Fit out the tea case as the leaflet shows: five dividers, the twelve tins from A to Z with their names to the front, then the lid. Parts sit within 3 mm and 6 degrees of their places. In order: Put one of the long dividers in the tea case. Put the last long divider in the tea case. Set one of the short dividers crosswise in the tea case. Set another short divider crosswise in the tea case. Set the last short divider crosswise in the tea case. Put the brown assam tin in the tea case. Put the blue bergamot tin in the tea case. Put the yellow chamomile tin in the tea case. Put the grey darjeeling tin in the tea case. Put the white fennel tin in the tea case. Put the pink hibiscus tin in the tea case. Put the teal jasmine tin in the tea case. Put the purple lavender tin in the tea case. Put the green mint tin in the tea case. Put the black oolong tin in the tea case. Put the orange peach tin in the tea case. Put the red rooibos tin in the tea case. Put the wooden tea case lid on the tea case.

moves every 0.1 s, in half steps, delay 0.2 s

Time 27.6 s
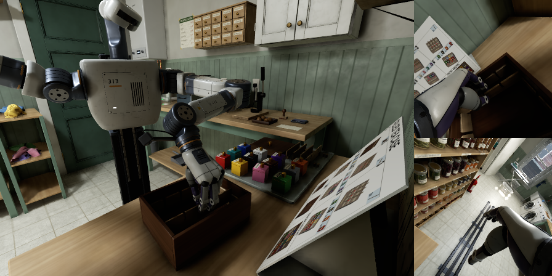C518 R374510332500600500443500418096t515488623i521606624m504606625r487607622l472604602e310481375 L493582350502600497438504578001t515462624i524446625m506446625r490458557l478458552e527524439

L500512500
L500510500
L500512500
L500512500
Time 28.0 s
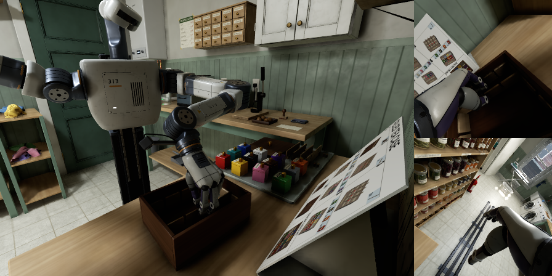C518 R374510332500600500443500418096t515488623i521606624m504606625r487607622l472604602e310481375 L493584350502600497438504578001t515462624i524446625m506446625r490458557l478458552e526525439

L500512500
L500508500
hold
L500504500
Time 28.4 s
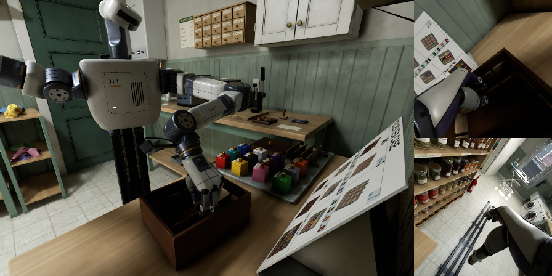C518 R374509332500600500443500418096t515488623i521606624m504606625r487607622l472604602e310481375 L493586350502600497438504578001t515462624i524446625m506446625r490458557l478458552e526526439

hold
hold
Lt500496499m500502499
Lt500499500i500501500m500501500
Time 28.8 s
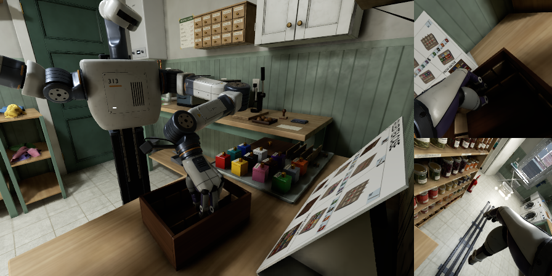C518 R374509332500600500443500418096t515488623i521606624m504606625r487607622l472604602e310481375 L493586350502600496438504578001t515462624i524446625m506446625r490458557l478458552e526526439

Lt500501500i500499500m500499500
Lt500503500i500496500m500497500
Lt500504500i500495500m500495500
hold
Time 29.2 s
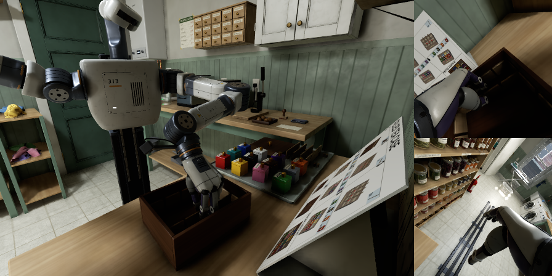C518 R374510332500600500443500418096t515488623i521606624m504606625r487607622l472604602e310481375 L493586350502600497438504578004t515463624i524444625m506445625r490458557l478458552e526527439

Li500497500m500496500r500500502l500502502
Lr501503504l500501503
L500496500r500502506l500500504
L500478500r500500504l500501503e501482499
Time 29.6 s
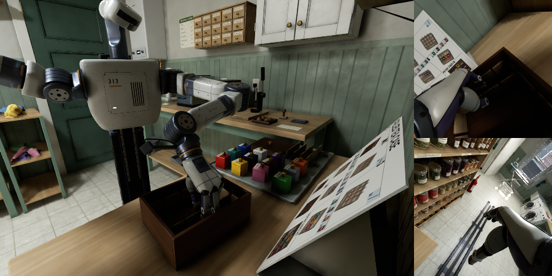C518 R374509332500600500443500418096t515488623i521606624m504606625r487607622l472604602e310481375 L493586350502600497438504578012t515467624i524440625m506439625r490459559l478460554e526527439

L500454500r500499503l500500502e503468497
L501422501r500500502l500500502
L507406507r500500502l501500502
L520418516r500500502
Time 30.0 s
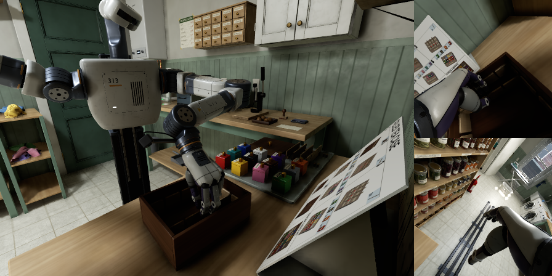C518 R374510332500600500443500418096t515488623i521606624m504606625r487607622l472604602e310481375 L493578350502600497438504578012t515467624i524440625m506439625r490459564l478460557e527521439

L539448532t500502500i500499500m500499500
L563478549501498499500l500501501e540486560
L582492562t500501500e547490581
L591500570501498501500e546496591
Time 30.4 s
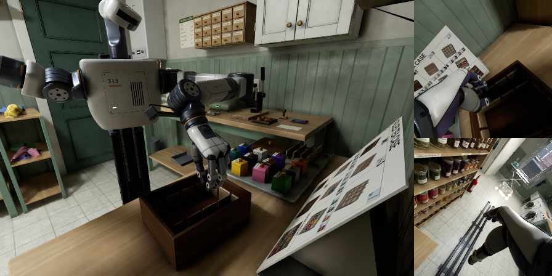C518 R373510332500600500443500418096t515488623i521606624m504606625r487607622l472604602e310481375 L501566356502600497438504578014t515468624i524439625m506438625r490459566l479460559e532516446

L595500574501496501500e543498599
L594500576501496501500e538494602
L595500574
L594500576501498501500
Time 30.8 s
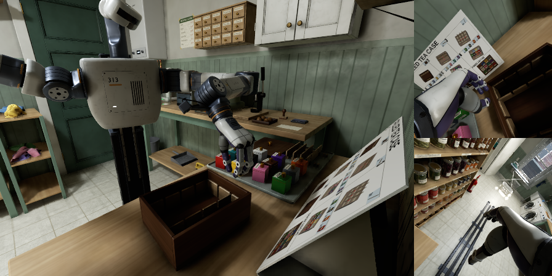C518 R374510332500600500443500418096t515488623i521606624m504606625r487607622l472604602e310481375 L519566371502600497436503577015t515468624i524439625m506438625r490459566l478461559e541515466

L595500574501496501500
L595500577
L594500573500498500500e504494592
L595500574501496499500e499490588
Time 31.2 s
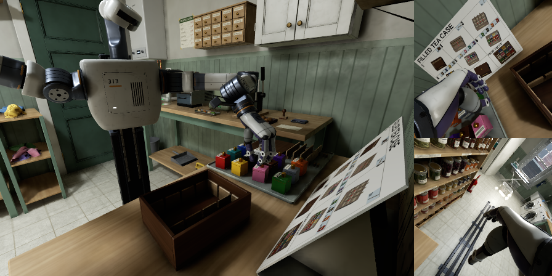C518 R374509332500600500443500418096t515488623i521606624m504606625r487607622l472604602e310481375 L539566386501600498435502576015t515468624i524439625m506438625r490459566l478461559e545515486

L595500574
L594502576501496501500
L595500574
L597500575
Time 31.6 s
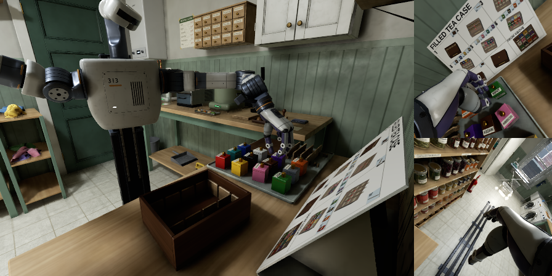C518 R373510332500600500443500418096t515488623i521606624m504606625r487607622l472604602e310481375 L558566401501600499433502574015t515468624i524439625m506438625r490459566l478461559e544514503

L597500575500496500500
L594500576
L594500573
L594500573503498500500
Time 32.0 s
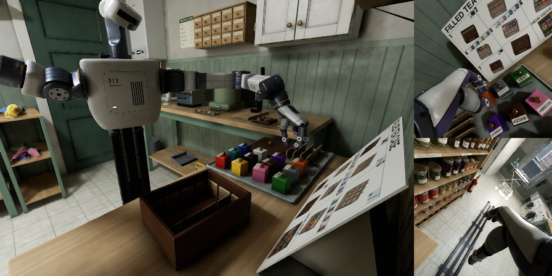C518 R374509332500600500443500418096t515488623i521606624m504606625r487607622l472604602e310481375 L577566416500600499431501573015t515468624i524439625m506438625r490459566l478461559e541514516

L595502574501496501500
L595508574500496500500
L592516574500496500500
L588532570
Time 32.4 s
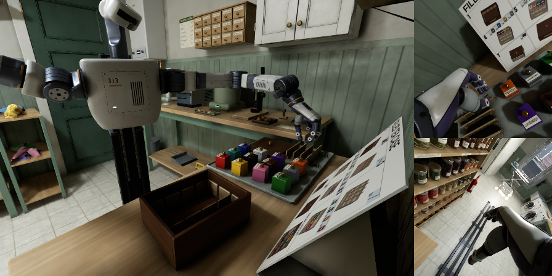C518 R374510332500600500443500418096t515488623i521606624m504606625r487607622l472604602e310481375 L596567431500600499430500572015t515468624i524439625m506438625r490459566l478461559e539514521

L578546560
L558554544501498499500
L538550530
L519538515
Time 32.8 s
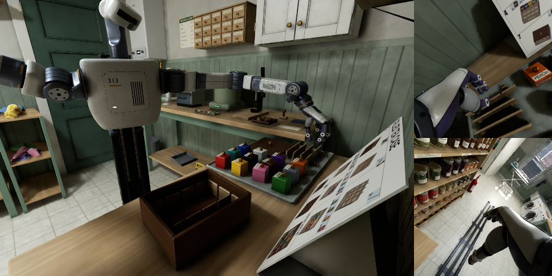C518 R374509332500600500443500418096t515488623i521606624m504606625r487607622l472604602e310481375 L612575443500600500429500571015t515468624i524439625m506438625r490459566l478461559e540516520

L506524506e504498496
L500512500
hold
hold
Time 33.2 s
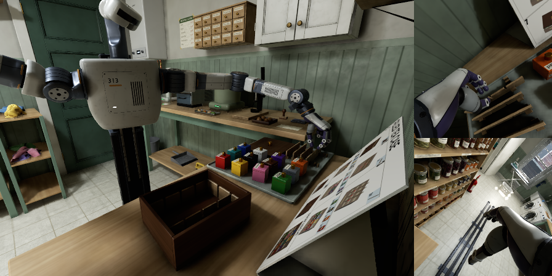C518 R374509332500600500443500418096t515488623i521606624m504606625r487607622l472604602e310481375 L614580445500600500429500570015t515468624i524439625m506438625r490459566l478461559e540516519

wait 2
L500506500
L499514499
L499528499
L499534499t500495500i500505500m500505500
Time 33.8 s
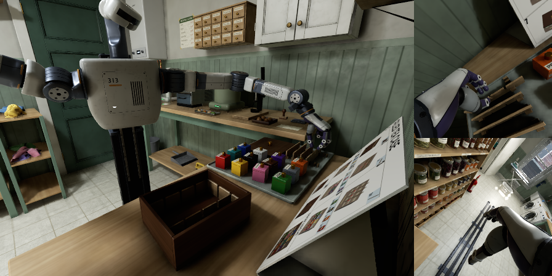C518 R374510332500600500443500418096t515488623i521606624m504606625r487607622l472604602e310481375 L614581445500600500429500570015t515468624i524439625m506438625r490459566l478461559e540516519

L500532500
L500522500t500495500i500505500m500505500
Lt500495500i500505500m500505500
L500504500t500496500i500505500m500505500
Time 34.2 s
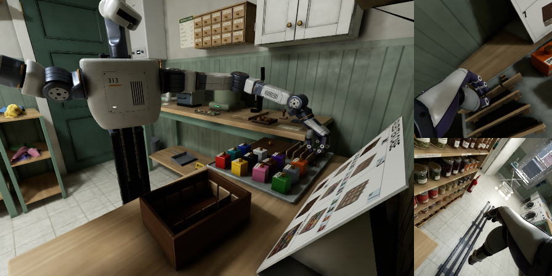C518 R374510332500600500443500418096t515488623i521606624m504606625r487607622l472604602e310481375 L614587445500600500429500570006t515464624i524443625m506442625r490459566l478461559e541517517

Lt500499500i500506500m500505500
Lt500496499i499502499m500501499
Lt501491497i498503498m500502498r500500498l501499498
Li498503498r500500497
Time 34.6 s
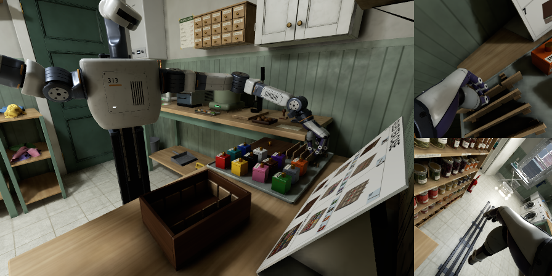C518 R373510332500600500443500418096t515488623i521606624m504606625r487607622l472604602e310481375 L614588445500600500429500570002t515463625i525446627m506446626r490459566l478461559e541518517

Li499501498l501500497
L499492501r500500497l500500498
L499476501i500503497r500500497l500500498
L500446500
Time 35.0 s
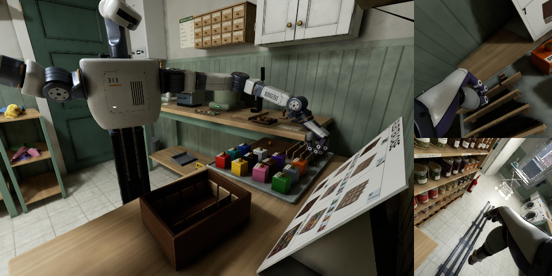C518 R374510332500600500443500418096t515488623i521606624m504606625r487607622l472604602e310481375 L614588445500600500429500570001t515462624i523446626m506446625r490459563l479461557e540518518

L499414499t501493498r500500497l500499498
L488396492
L473394482
L451414467500498500500r500499498l500499498
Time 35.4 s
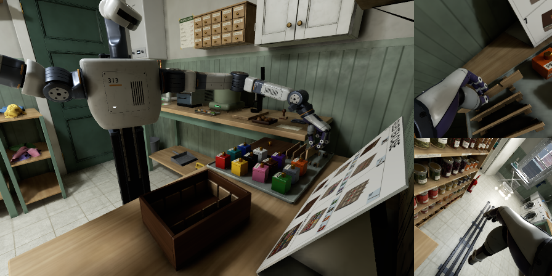C518 R374510332500600500443500418096t515488623i521606624m504606625r487607622l472604602e310481375 L613576445500600500429500570001t515461624i524446625m506445625r490459560l479460554e540515521

L430442452
L412472441500498500500
L404490436500498500500
L398498433
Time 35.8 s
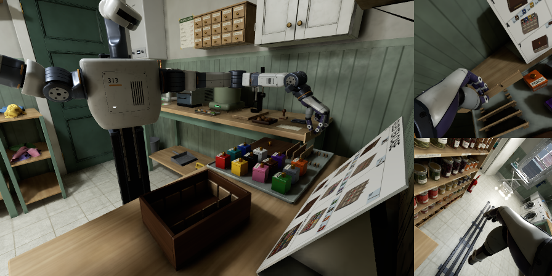C518 R374509332500600500443500418096t515488623i521606624m504606625r487607622l472604602e310481375 L602560437501600500428501569001t515461624i524446625m506445625r490459558l478459552e539514523

L395500430499498501500
Re499500501 L397502432497498500500e511496474
L398500430499498499500e513494463
L398498430499498499500e516496454
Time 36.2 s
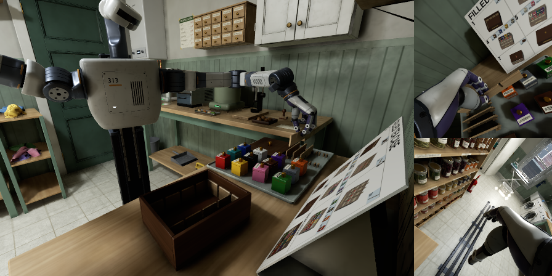C518 R374509332500600500443500418096t515488623i521606624m504606625r487607622l472604602e310481375 L582560424501600499427501568001t515461624i524446625m506445625r490459557l478459552e540514520

L395500430500498500500e517498442
L398502433500496500500e517498436
L398500433
L397500432
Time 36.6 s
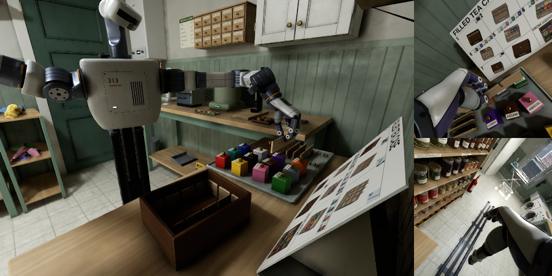C518 R374509332500600500443500418096t515488623i521606624m504606625r487607622l472604602e310481375 L561560410502600498426503567001t515461624i524446625m506445625r490459557l478459552e543513509

L397500432500498500500
L396502429e506498398
L395500430499498499500e499496394
L399500432499498499500e493494394
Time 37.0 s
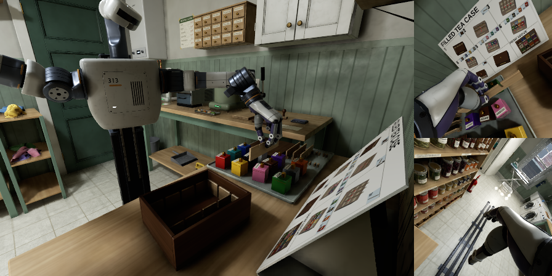C518 R374509332500600500443500418096t515488623i521606624m504606625r487607622l472604602e310481375 L540560396503600498424503565001t515461624i524446625m506445625r490459557l478459552e545513491

L398500433e485496389
L398500433500498500500e475500382
L397500432500496500500e467498383
L398502433499496499500
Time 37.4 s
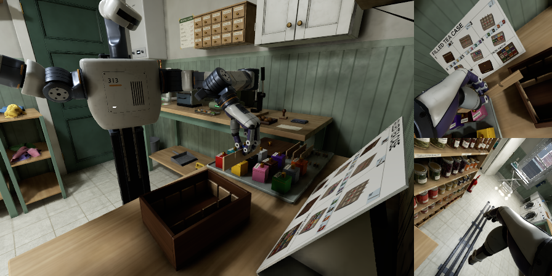C518 R374510332500600500443500418096t515488623i521606624m504606625r487607622l472604602e310481375 L519560383503600497424504564001t515461624i524446625m506445625r490459557l478459552e542512468

L397504432
L404510436499498499500
L411520443e444506408
L430524455
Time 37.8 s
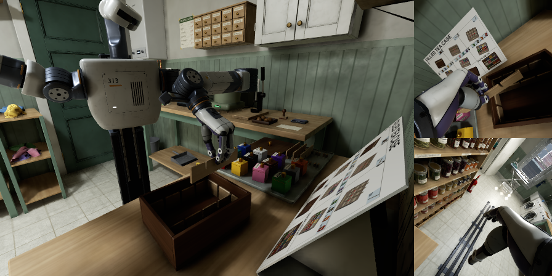C518 R374510332500600500443500418096t515488623i521606624m504606625r487607622l472604602e310481375 L499560369504600497422505563001t515461624i524446625m506445625r490459557l478459552e532513446

L454518470
L477512484
L490506493
hold
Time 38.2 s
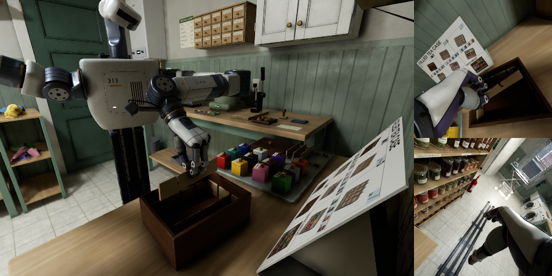C518 R373510332500600500443500418096t515488623i521606624m504606625r487607622l472604602e310481375 L486564361505600497422506562001t515461624i524446625m506445625r490459557l478459552e524515435

hold
L500500500500498500500
hold
hold
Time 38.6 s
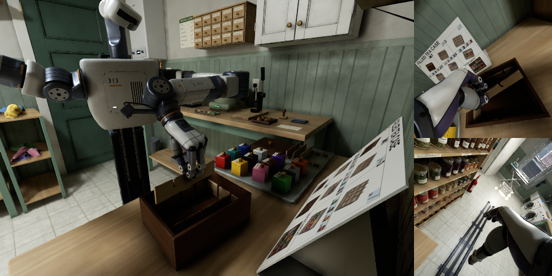C518 R374510332500600500443500418096t515488623i521606624m504606625r487607622l472604602e310481375 L485565360505600497422506562001t515461624i524446625m506445625r490459557l478459552e524515435

L500500500506500500500
L499502499508498500500
L499510499511496500500
L499520499513496498500
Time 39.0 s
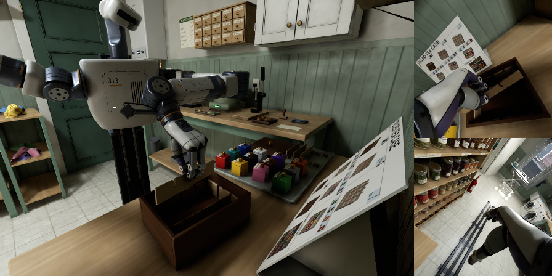C518 R374509332500600500443500418096t515488623i521606624m504606625r487607622l472604602e310481375 L485565360505600500421504561001t515461624i524446625m506445625r490459557l478459552e523515434

L501530499
L500534497t502493497i499503499m500504498r499499500
L500532500501502501500
L500524500500508500500
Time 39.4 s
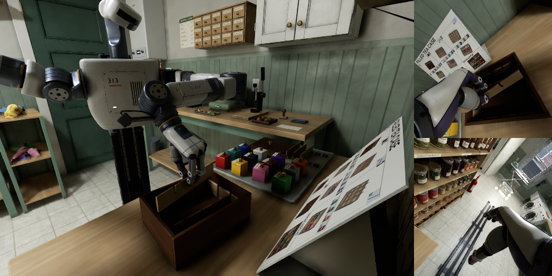C518 R373510332500600500443500418096t515488623i521606624m504606625r487607622l472604602e310481375 L485570360505600506420501560001t515461624i524446625m506445625r490458557l478459552e521517432

L501516501500516500500
L500508500500524500500
L500502500500526500500e517494519
L500500500500524500500
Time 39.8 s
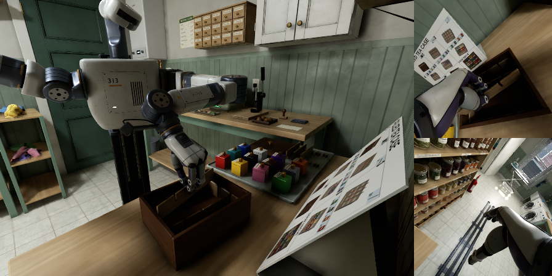C518 R374510332500600500443500418096t515488623i521606624m504606625r487607622l472604602e310481375 L485574360506600506426500568001t516461624i524445625m507446625r490458557l478459552e523519434

L499500501500516500500
L499500501500508500500
hold
hold
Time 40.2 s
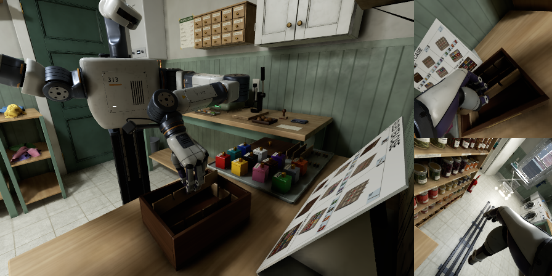C518 R374510332500600500443500418096t515488623i521606624m504606625r487607622l472604602e310481375 L485574360506600505435500576001t516461624i524445625m507446625r490458557l478459552e525518436

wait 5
L501500501497504500500
L501500501494508500500
L500502503493510502500
L500506503493508502500
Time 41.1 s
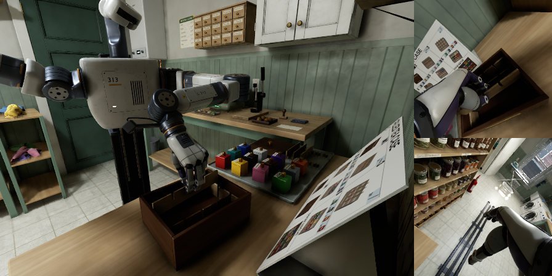C518 R373510332500600500443500418096t515488623i521606624m504606625r487607622l472604602e310480375 L485574360507600503437501577001t516461624i524445625m507446625r490458557l478459552e526518437

L501510501
L500514500
L500512500
L500508500
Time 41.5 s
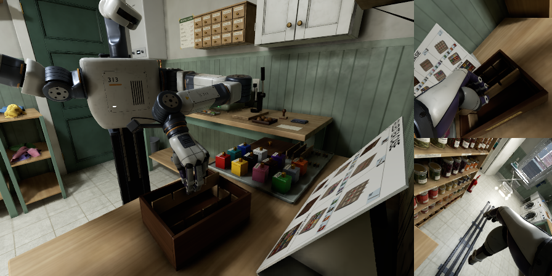C518 R374509332500600500443500418096t515488623i521606624m504606625r487607622l472604602e310480375 L485575360506600499440504580001t516461624i524445625m507446625r490458557l478459552e527520439

L500504500t500493498m499503499
hold
hold
hold
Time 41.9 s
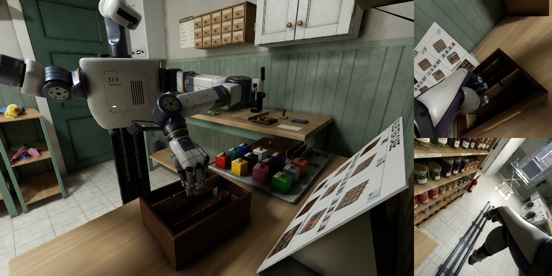C518 R374510332500600500443500418096t515488623i521606624m504606625r487607622l472604602e310480375 L485577360506600499440504580001t516461624i524445625m506446625r490458557l478459552e527520439

hold
L500494500500502500500
L500490500
L500486500
L500488500
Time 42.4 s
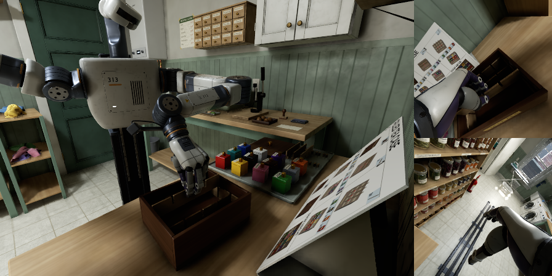C518 R374510332500600500443500418096t515488623i521606624m504606625r487607622l472604602e310480375 L485576360506600499441504580001t516461624i524445625m506446625r490458557l478459552e527520439

L500492500
hold
hold
hold
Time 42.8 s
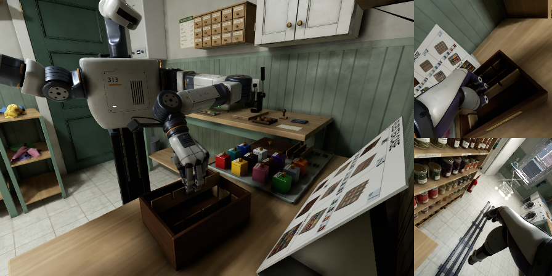C518 R374510332500600500443500418096t515488623i521606624m504606625r487607622l472604602e310480375 L485574360506600499441504580001t516461624i524445625m506446625r490458557l478459552e527519439

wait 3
L500502500
L499506501497498500500e501498501
L499510501
L500510500t499494498
L500510500
L500508500
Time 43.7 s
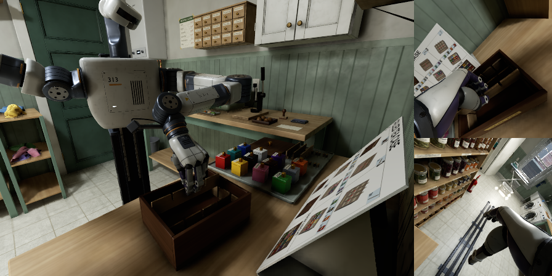C518 R374509332500600500443500418096t515488623i521606624m504606625r487607622l472604602e310480375 L485576360506600498440505580001t515461624i524445625m506446625r490458557l478459552e527519439

hold
hold
hold
hold
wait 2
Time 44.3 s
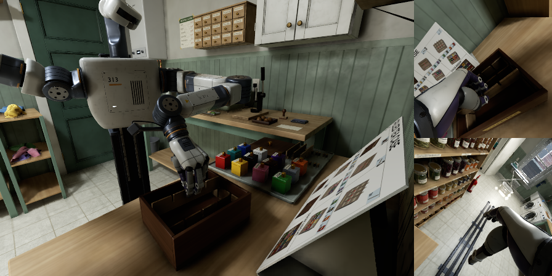C518 R374510332500600500443500418096t515488623i521606624m504606625r487607622l472604602e310480375 L485577360506600498440505580001t515461624i524445625m506446625r490458557l478459552e527520439

hold
L499500499501500499500
L499500499504500496500
L499502499
L499508499
L500512500
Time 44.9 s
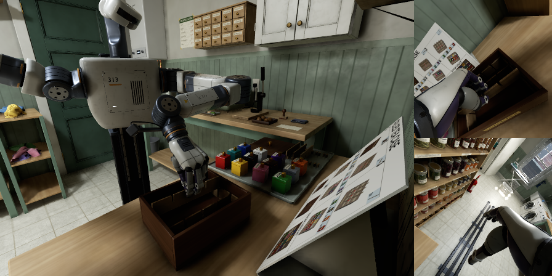C518 R374510332500600500443500418096t515488623i521606624m504606625r487607622l472604602e310480375 L485577360508600500440505580001t515461624i524445625m506446625r490458557l478459552e526520438

L500514500
L500516500
L500516500
L501516501
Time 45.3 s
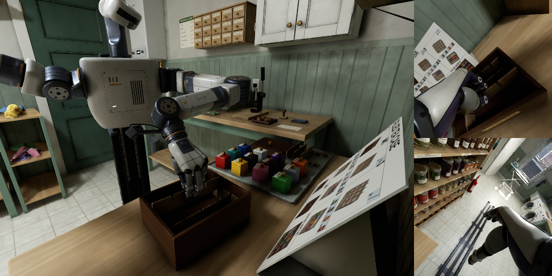C518 R374509332500600500443500418096t515488623i521606624m504606625r487607622l472604602e310480375 L485579360508600500440505580001t514461624i524445625m506446625r490458557l478459552e526521438

L501516501t502494499
L501516501
L501516501
L500516500
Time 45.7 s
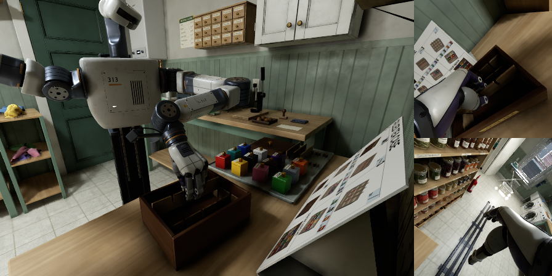C518 R374510332500600500443500418096t515488623i521606624m504606625r487607622l472604602e310480375 L485581360508600500440505580001t515462624i524445625m506446625r490458557l478459552e526522438

L500516500
L500516500
L500516500
L501516501
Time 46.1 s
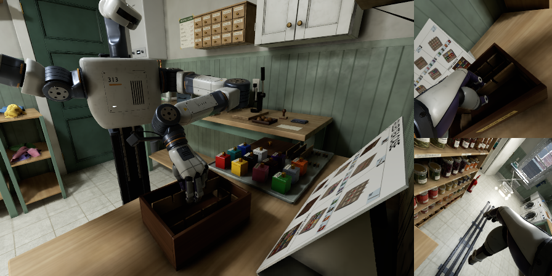C518 R374509332500600500443500418096t515488623i521606624m504606625r487607622l472604602e310480375 L485583360508600500440505580001t515462624i524445625m506446625r490458557l478459552e526524438

L501516501
L501514501
L500500500
hold
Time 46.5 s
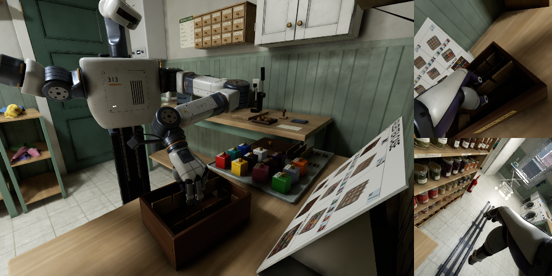C518 R373509332500600500443500418096t515488623i521606624m504606625r487607622l472604602e310480375 L485585360508600500440505580000t515461624i524446625m506446625r490457556l478459552e526524438

L500500500
hold
hold
hold
L501498501
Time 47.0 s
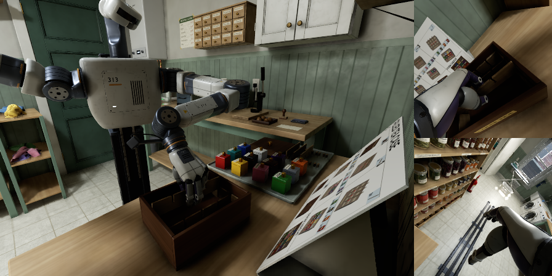C518 R374510332500600500443500418096t515488623i521606624m504606625r487607622l472604602e310480375 L485584360508600500440505580000t515461624i524446625m506446625r490457557l478459552e526524438

L501496501
L500494500
hold
L500494500
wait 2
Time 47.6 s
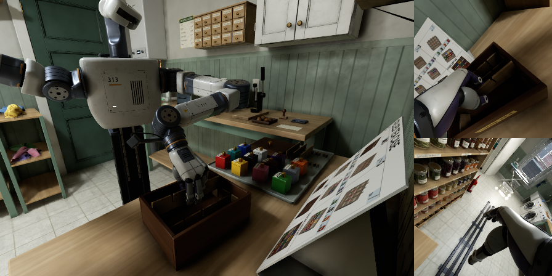C518 R374509332500600500443500418096t515488623i521606624m504606625r487607622l472604602e310480375 L485584360508600500440505580000t516461624i524446625m506446625r490458557l478459552e526524438

hold
Lt499493498i500502500m500504498
hold
hold
hold
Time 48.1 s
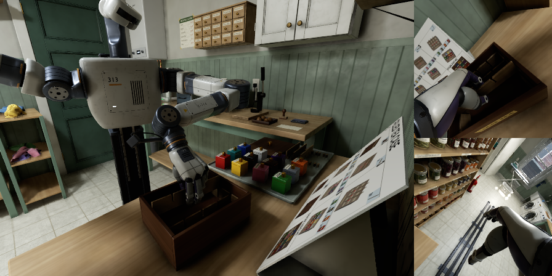C518 R374510332500600500443500418096t515488623i521606624m504606625r487607622l472604602e310480375 L485584360508600500440505580000t515461625i524446626m506446625r490458557l478459552e526524438

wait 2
L500500500501500499500
L500500500503500497500
L500500500503500497500
L500502500
hold
